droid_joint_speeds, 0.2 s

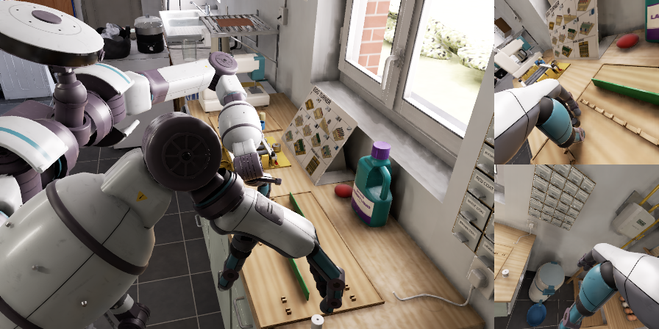R joints 98 72 -46 112 78 -94 34, 622 -423 478, 0 0 -100, 100 0 0, 119, tips 21 -14 152, 30 130 154, 6 130 155. L joints 106 61 -117 127 56 -101 156, 507 359 29, 0 0 -100, -10 -100 0, 29, tips 22 -34 153, 30 -83 155, 6 -83 155. Torso joints 521. Base. Camera 644 -823 922, -14 84 -52, 99 17 1

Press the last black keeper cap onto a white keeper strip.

[0.00, 0.00, 0.00, 0.00, 0.00, 0.00, 0.00, 0.00, 0.000, 0.000, 0.000, 0.000, 0.000, 0.000, 0.000, 0.000, 0.000, 0.01, 0.02, -0.01, 0.02, -0.03, 0.01, -0.04, 0.76, 0.000, -0.005, 0.000, -0.003, 0.005, 0.000, 0.000, 0.006, 0.000, 0.000, 0.000, 0.000, 0.00]
